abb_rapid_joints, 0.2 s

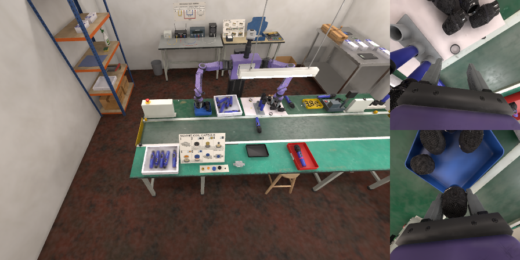R joints 126 79 40 76 -52 -92 60, 466 -595 127, 1 0 -100, 64 77 1, 52. L joints 103 48 70 89 -51 -97 20, 558 258 158, 0 0 -100, 75 67 0, 60. Torso joints 724. Base. Camera 1938 -713 1481, -63 3 -77, 7 100 -2
T_ROB_R: MoveAbsJ [125.5,79.1,40.2,76.0,-52.5,-91.9,60.2], vmax, fine, tool0;
T_ROB_R: g_MoveTo 52.5;
T_ROB_L: MoveAbsJ [103.2,47.6,70.0,88.7,-51.5,-96.5,19.8], vmax, fine, tool0;
T_ROB_L: g_MoveTo 60.5;
Set_torso [723.9];
Set_base [0.0,0.0,0.0];

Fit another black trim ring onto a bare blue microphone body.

T_ROB_R: MoveAbsJ [127.0,79.4,40.4,76.2,-52.0,-94.3,61.3], vmax, fine, tool0;
T_ROB_R: g_MoveTo 42.7;
T_ROB_L: MoveAbsJ [101.9,46.9,64.8,88.6,-55.6,-87.8,40.2], vmax, fine, tool0;
